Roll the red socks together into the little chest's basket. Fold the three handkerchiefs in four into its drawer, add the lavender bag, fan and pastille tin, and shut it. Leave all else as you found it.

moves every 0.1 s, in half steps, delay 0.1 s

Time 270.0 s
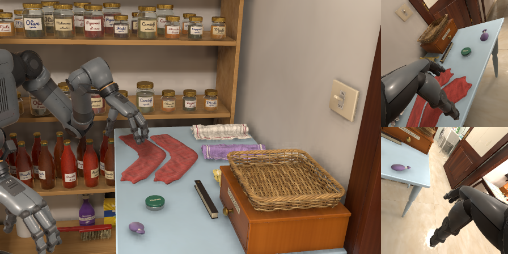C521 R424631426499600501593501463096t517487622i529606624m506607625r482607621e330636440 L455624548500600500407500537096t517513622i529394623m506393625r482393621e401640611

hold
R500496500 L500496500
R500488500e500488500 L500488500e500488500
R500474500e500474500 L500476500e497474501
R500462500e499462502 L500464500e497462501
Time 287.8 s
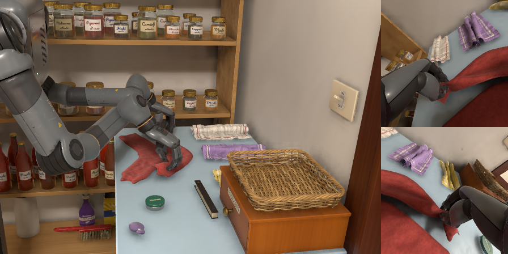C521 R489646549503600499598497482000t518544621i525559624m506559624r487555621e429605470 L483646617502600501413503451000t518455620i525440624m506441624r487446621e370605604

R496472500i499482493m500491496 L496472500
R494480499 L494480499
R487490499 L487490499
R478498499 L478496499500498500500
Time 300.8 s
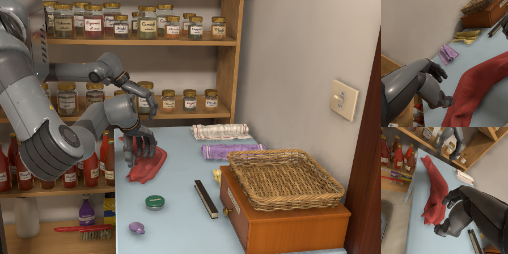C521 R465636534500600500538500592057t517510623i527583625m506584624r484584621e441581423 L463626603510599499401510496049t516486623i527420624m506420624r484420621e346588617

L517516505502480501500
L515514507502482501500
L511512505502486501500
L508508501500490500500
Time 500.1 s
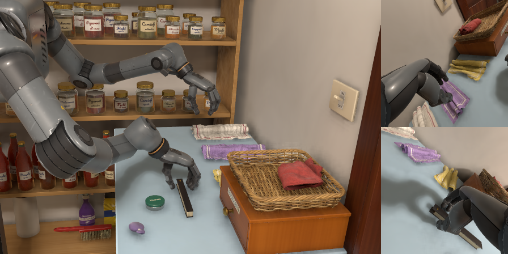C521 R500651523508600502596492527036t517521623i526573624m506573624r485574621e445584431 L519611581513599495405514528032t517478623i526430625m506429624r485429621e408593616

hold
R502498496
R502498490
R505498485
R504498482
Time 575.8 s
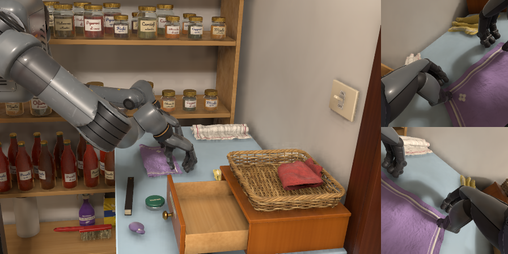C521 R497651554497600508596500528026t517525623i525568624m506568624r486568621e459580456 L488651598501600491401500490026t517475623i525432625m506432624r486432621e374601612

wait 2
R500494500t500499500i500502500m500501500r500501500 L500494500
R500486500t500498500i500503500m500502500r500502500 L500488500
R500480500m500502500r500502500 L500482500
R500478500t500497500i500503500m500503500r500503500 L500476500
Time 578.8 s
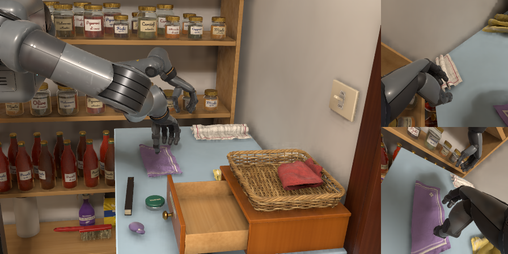C521 R482639565500600500532500595064t516506623i527587624m506587625r484587621e471560457 L501625626500600499404500473031t517477623i526430625m506429624r485429621e389593623

R492502508500484500500m500502500 L503498503
R499500502
R498500499
hold
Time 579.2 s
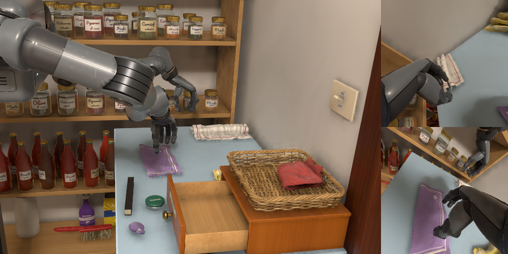C521 R481639567500600501523499597067t516505623i527589624m506589625r484589621e472556460 L502625627500600500404500472031t517477623i526430625m506429624r485429621e390593623

R497500501500498500500t500498500i500502500m500502500r500502500
R493504506500488500500
R488508512500476500500
R487508514502472501500t500498500i500502500m500502500r500502500
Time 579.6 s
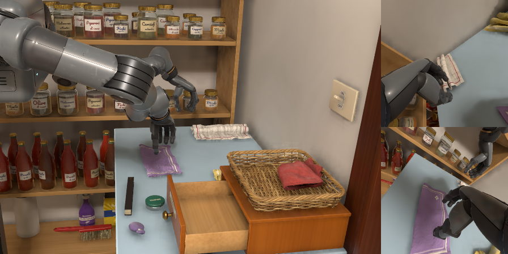C521 R479640567500600501517500599070t516503623i528590624m506590625r484591621e472555461 L502625627500600500404500472031t517477623i526430625m506429624r485429621e390593623

R487508514502474501500
R486510511501476498500t500497500i500503500m500503500r500502500
R486510511501478498500i500501500m500502500
R489510510500480500500t501497500i500503500m500503500r500503500
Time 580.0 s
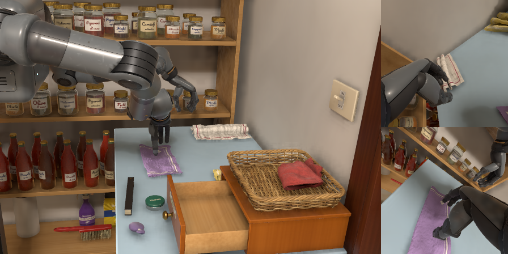C521 R476642570500600501497499600075t516501623i528593625m506593625r483592621e474549468 L502625627500600500404500472031t517477623i526430625m506429624r485429621e390593623

R491510509500482500500i500502500r500502500
R495510506500486500500t500497500i500503500m500503500r500503500
R496510505500492500500m500501500
R499510502500496500500m500502500r500502500
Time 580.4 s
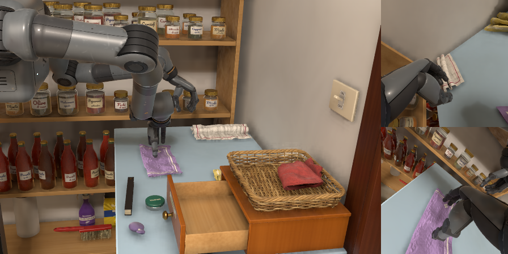C521 R475645572500600502485498599081t517498623i528595625m506596625r483595621e475542477 L502625627500600500404500472031t517477623i526430625m506429624r485429621e390593623

R498512499i500501500m500501500
R498514499
R500514500
R500514500
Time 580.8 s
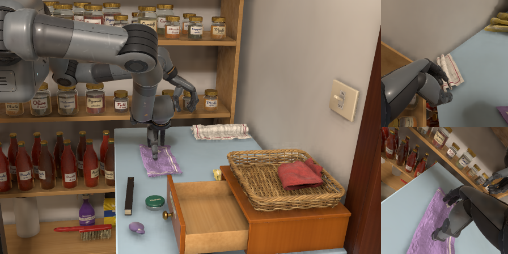C521 R474647572499600501484498599083t517497623i528596625m506597625r483596621e474542479 L502625627500600500404500472031t517477623i526430625m506429624r485429621e390593623

R500516500
R500516500
R500512500
R500510500
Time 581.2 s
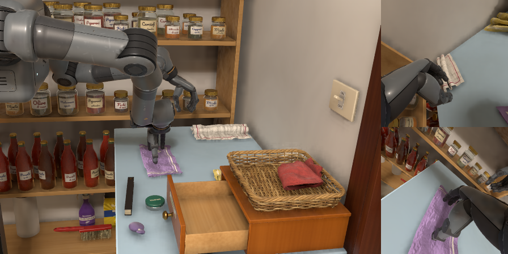C521 R474651572499600501484499599083t517497623i528596625m506597625r483596621e474544480 L502625627500600500404500472031t517477623i526430625m506429624r485429621e390593623

R500508500
hold
hold
hold
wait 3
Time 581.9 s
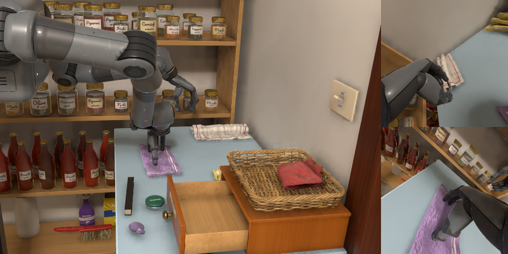C521 R474652572499600501484498599083t517497623i528596625m506597625r483596621e473546481 L502625627500600500404500472031t517477623i526430625m506429624r485429621e390593623

hold
R500502500
hold
R496504500500504500500
R496502500500512500500
R496502498500522500500
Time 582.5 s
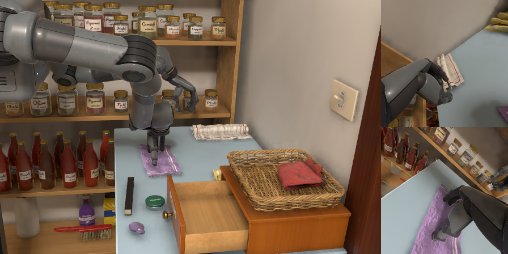C521 R474653572499600501486499599083t517497623i528596625m506597625r483597621e473548479 L502625627500600500404500472031t517477623i526430625m506429624r485429621e390593623

R495502498500528500500
R495502498500530500500
R494500499500532500500
R492500499500534500500
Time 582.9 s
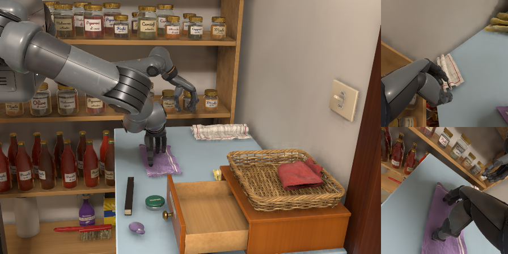C521 R473653572500600501507499600083t517497623i528596625m506597625r483597621e470563468 L502625627500600500404500472031t517477623i526430625m506429624r485429621e390593623

R492502499500536500500
R492502499501534498500
R489502500501532498500e472542490
R492500499500526500500
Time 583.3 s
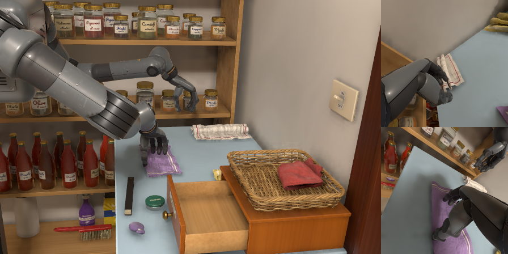C521 R472653572500600501533499594083t517497623i528596625m506597625r483597621e463576463 L502625627500600500404500472031t517477623i526430625m506429624r485429621e390593623

R496500500500518500500
hold
hold
hold
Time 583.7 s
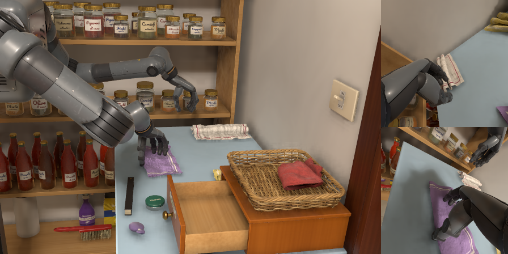C521 R471653572501600501543498590083t517497623i528596625m506597625r483597621e460581462 L502625627500600500404500472031t517477623i526430625m506429624r485429621e390593623

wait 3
R498500499
hold
R498500499
hold
hold
R500496500
R500492500
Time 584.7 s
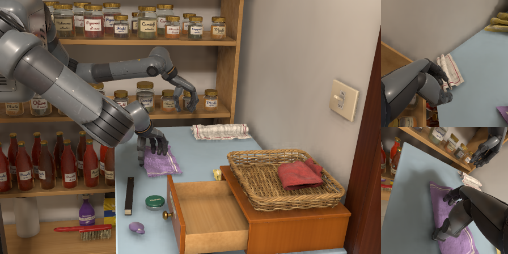C521 R471653572501600501543498590083t517497623i528596625m506597625r483597621e460581462 L502625627500600500404500472031t517477623i526430625m506429624r485429621e390593623

R500492500
R502494501500496500500
R506496501500486500500
R509498500500476500500
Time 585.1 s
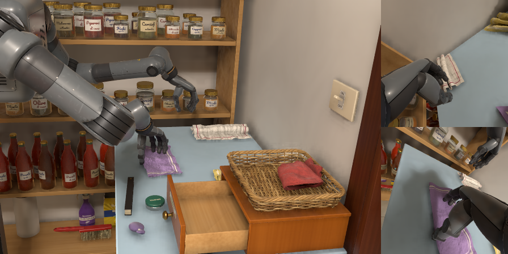C521 R471651572501600502541498591083t517497623i528596625m506597625r483597621e461580462 L502625627500600500404500472031t517477623i526430625m506429624r485429621e390593623

R512500499500468500500
R513500499500464500500
R513500499500464500500
R513500501500466500500
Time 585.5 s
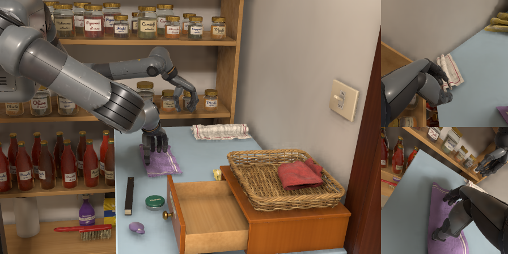C521 R473651572501600502517498598083t517497623i528596625m506597625r483597621e466572463 L502625627500600500404500472031t517477623i526430625m506429624r485429621e390593623

R508498501500476500500
R506498501500486500500
R503502499
R500504500
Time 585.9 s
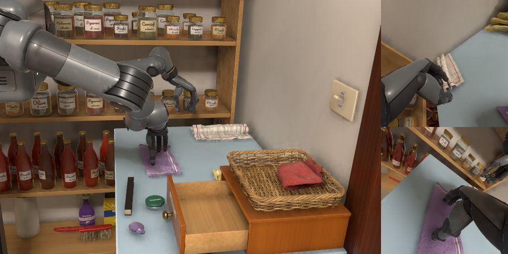C521 R475652572500600502501498600083t517497623i528596625m506597625r483597621e470562468 L502625627500600500404500472031t517477623i526430625m506429624r485429621e390593623

R498508499
R500508500
R500506500
R500504500
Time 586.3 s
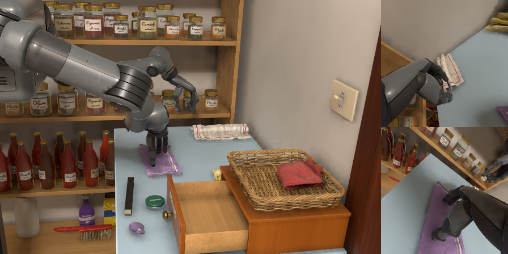C521 R475653572500600502502498600083t517497623i528596625m506597625r483597621e470562469 L502625627500600500404500472031t517477623i526430625m506429624r485429621e390593623

hold
hold
R500504500
hold
R499506497t501500501
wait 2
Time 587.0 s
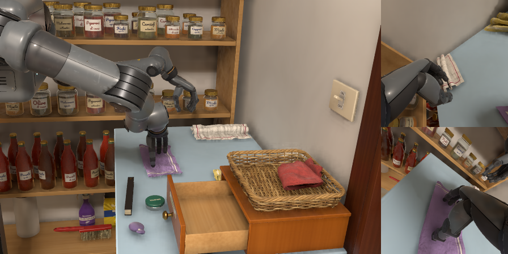C521 R475653572500600501502499600083t516497623i528596625m506597625r483597621e470563469 L502625627500600500404500472031t517477623i526430625m506429624r485429621e390593623

Rt501500500
hold
hold
R498506499502506501500
R496508498502512501500
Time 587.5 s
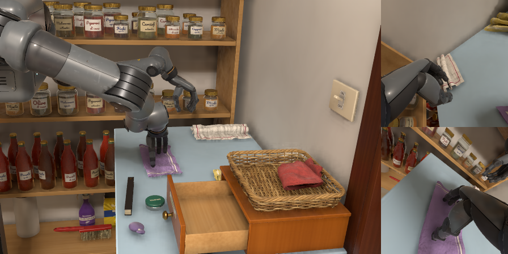C521 R475653572500600501502499600083t516497624i528596625m506597625r483597621e470562469 L502625627500600500404500472031t517477623i526430625m506429624r485429621e390593623

R495508498502520501500
R495508498502526501500t502501500
R495508498502528501500t503501500e476548480
R493508497502528501500t503502500
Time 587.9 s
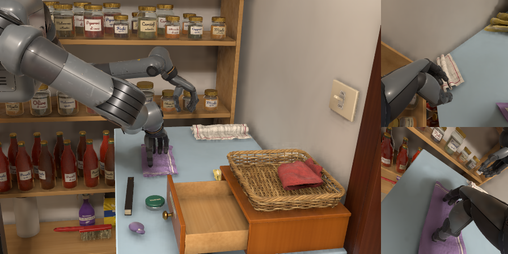C521 R474653572500600501517499599085t515495623i528596625m506597624r483597621e467570465 L502625627500600500404500472031t517477623i526430625m506429624r485429621e390593623

R493508497502532501500
R491508496500534500500t503503501m500499500
R491508496500532500500t504503501
R493508497502526501500
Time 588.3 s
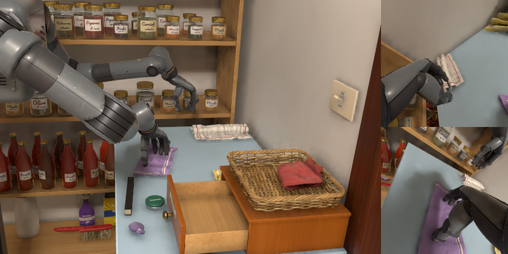C521 R473653572501600501539499592084t516496623i528596625m506597624r483597621e462579463 L502625627500600500404500472031t517477623i526430625m506429624r485429621e390593623

R495510498502516501500
hold
R498510499
Rm500499501
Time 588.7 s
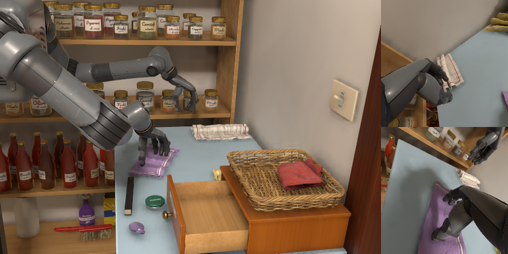C521 R472653572501600501547499588084t517496623i528596625m506597624r483597621e459583462 L502625627500600500404500472031t517477623i526430625m506429624r485429621e390593623

hold
R496508498502508501500t503503501
R495508498502516501500
R495506498500524500500m500498500
R494506495500528500500
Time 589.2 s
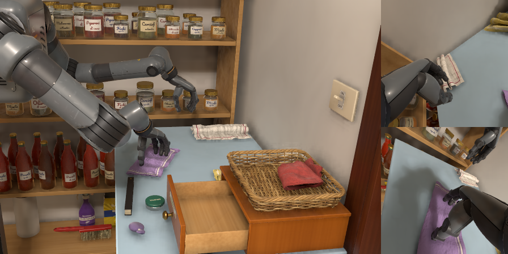C521 R472653572501600501552499586083t517497624i528596625m506597625r483597621e457584462 L502625627500600500404500472031t517477623i526430625m506429624r485429621e390593623

R491504496501530498500e476524505
R491504496501532498500
R493504497502532501500m500501500
R491504496502532501500t501500500
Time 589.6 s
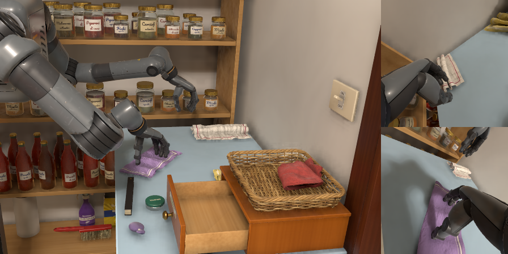C521 R470653571501600501569499573081t518498624i528596625m506596625r483597621e453589463 L502625627500600500404500472031t517477623i526430625m506429624r485429621e390593623

R492504494501532498500
R492504494501532498500
R494504495501534498500t500499500
R492504494500534500500e478516519
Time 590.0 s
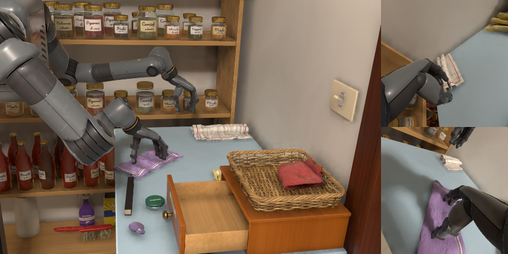C521 R469652570501600501584499555082t518498624i528596625m506597625r483597621e447594466 L502625627500600500404500472031t517477623i526430625m506429624r485429621e390593623

R490504493500534500500t500499500e480516520
R492504494501534498500e478516521
R492504492501534498500
R493504490498534499500
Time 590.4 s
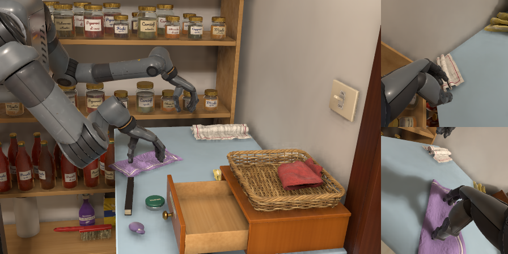C521 R467652569501600501595499533083t517497624i528596625m506597625r483597621e443597470 L502625627500600500404500472031t517477623i526430625m506429624r485429621e390593623

R491504491498534499500
R492504492501534498500
R492504492501532498500
R493504490500526500500t501499500
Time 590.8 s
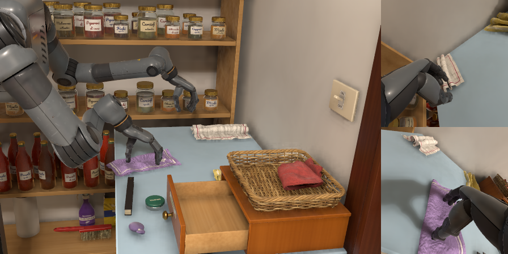C521 R466652568501600500600499509083t517497624i528596625m506597625r483597621e437600474 L502625627500600500404500472031t517477623i526430625m506429624r485429621e390593623

R494504493500518500500
R498504495499512497500
hold
hold
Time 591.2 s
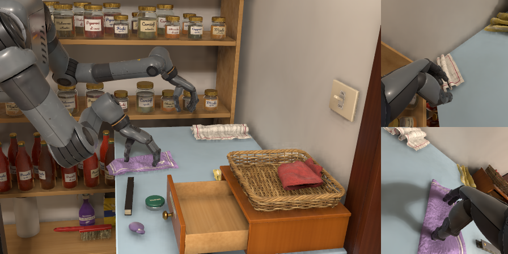C521 R465652566502600500600499495083t517497624i528596625m506597625r483597621e434602477 L502625627500600500404500472031t517477623i526430625m506429624r485429621e390593623

hold
R498504499500506500500t500500499
R496504498500512500500
R496504500500514500500
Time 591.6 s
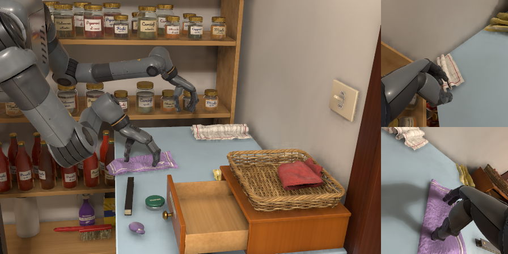C521 R465652566501600500600499492084t517497624i528596625m506597625r483597621e434602477 L502625627500600500404500472031t517477623i526430625m506429624r485429621e390593623

R495502498500514500500t500502500i500499500r500499500
R495496498t500501501m500498500
R496488498500504500500t500502501i500498500m500497500r500498500e505498502
R498480499
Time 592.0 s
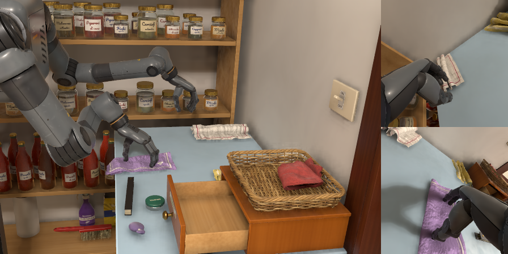C521 R464652566501600500599499484082t517498623i528596625m506597625r483596621e432603479 L502625627500600500404500472031t517477623i526430625m506429624r485429621e390593623

R496476498t500503500i500497500m500498500r500498500
R488484497499498497500r501494500
R477494497t500506501i500496501m500498500r500496500
R462500492500494496500t500503500i500497500m500496500
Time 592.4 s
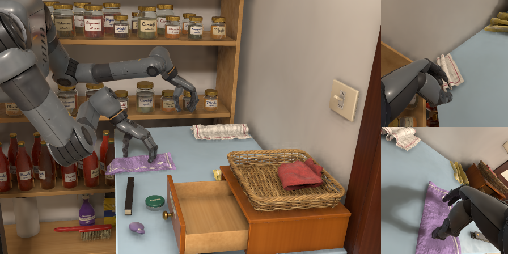C521 R462648566502600500599498484077t517500624i528593625m506594625r483593621e432602479 L502625627500600500404500472031t517477623i526430625m506429624r485429621e390593623

R448502488501492494500i500498500m500499500r500497500
R438504486499488493500t500505500i500497500m500499500
R435506484500486491500t500501500i500497500m500496500r500496500e489506480
R438506486498484490500t500503500i500496500m500495500e496504481
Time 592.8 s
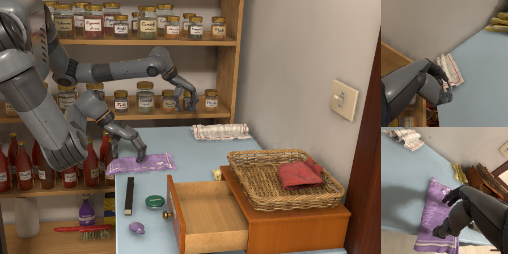C521 R452648563506600500599494490070t517504624i527590625m506592625r484589621e429605476 L502625627500600500404500472031t517477623i526430625m506429624r485429621e390593623

R445506486499484488500t499502500i500496500m500495500r500496500e495504482
R459506488499484488500i500496500m500495500e498502484
R473506492499484487500t500503500i500496500m500495500r500496500e506498487
R485508493501486483500
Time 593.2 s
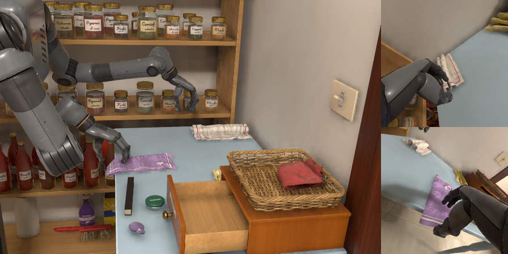C521 R441649561515599500599485501062t517507624i527585625m506586625r484585621e428605472 L502625627500600500404500472031t517477623i526430625m506429624r485429621e390593623

R494512495504488476500i500497500m500496500r500497500
R497514497505490469500t500503500
R497516497504490467500i500497500m500497500r500498500
R495516496504490467500t500503500
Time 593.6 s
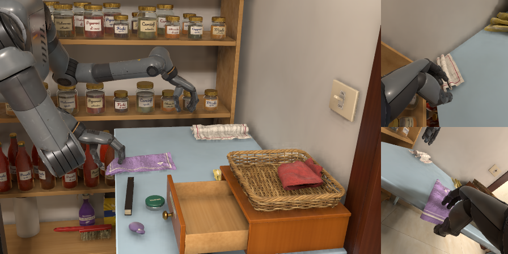C521 R439651560532595504594467510055t517510624i527581625m506581625r484581621e430605470 L502625627500600500404500472031t517477623i526430625m506429624r485429621e390593623

R496516494504490467500t500504500i500497500m500498500r500498500e486506496
R497514497503490473500e479510493
R497510497504492482500i500498500m500498500e484508493
Rt500506499i500496499m500497499
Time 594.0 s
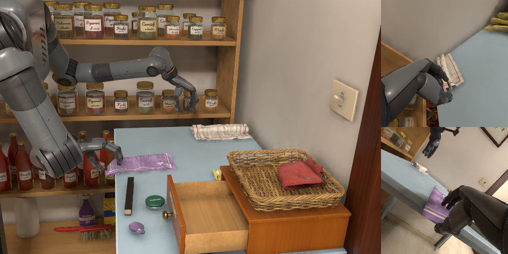C521 R439654559553584510583446515049t517514624i526578625m506579625r484580621e428606470 L502625627500600500404500472031t517477623i526430625m506429624r485429621e390593623

R501502498t500501500i500501500m500499500
R502500501500500500500i500501500m500501500
R500500500
Rt500497500i500502500m500503500r500501500
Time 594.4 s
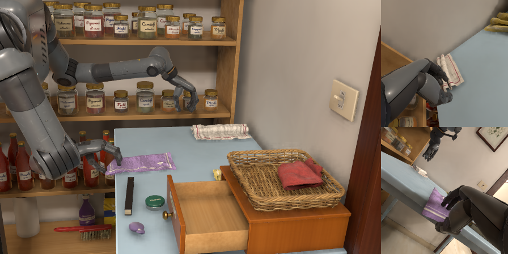C521 R439655559556582512580443516044t517517624i526577625m506577624r485579621e427606470 L502625627500600500404500472031t517477623i526430625m506429624r485429621e390593623

R499506502501500494500m500502500
R500512504501500487500i500503500m500502500r500502500e481506509
R500514504503500484500t500498500m500502500r500502500e474508508
R501514503503500484500t500498500i500503500m500502500r500502500e476508509
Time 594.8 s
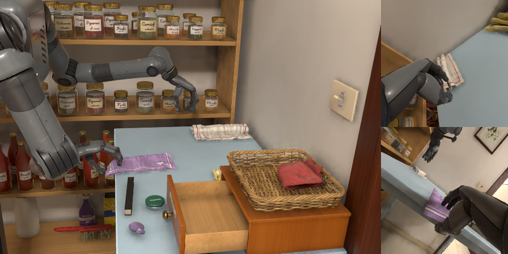C521 R440656559560579512578439516050t517513624i527580625m506580625r484580621e425607471 L502625627500600500404500472031t517477623i526430625m506429624r485429621e390593623

R505510504503500488500t500498500m500502500r500502500e482506507
R512508503503500493500e487504501
R524504504502500496500e493502497
R531502505t500501500i500499500r500498500
